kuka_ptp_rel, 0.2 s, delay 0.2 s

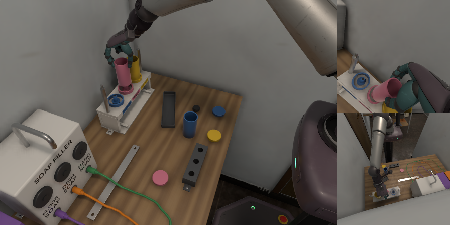R joints 15 60 -5 59 39 32 -56, 751 -151 227, 0 0 -100, 98 18 0, 43, tips 14 16 124, 23 74 125, 5 75 125, -10 43 55, -22 42 51. Torso joints 820. Base. Camera 309 440 735, 27 -63 -73, -92 -39 0

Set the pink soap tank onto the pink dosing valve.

PTP_REL {A1 0.05, A2 0.42, A3 0.21, A4 -0.08, A5 0.06, A6 -0.37, A7 -0.19}
GRIP(28.5)
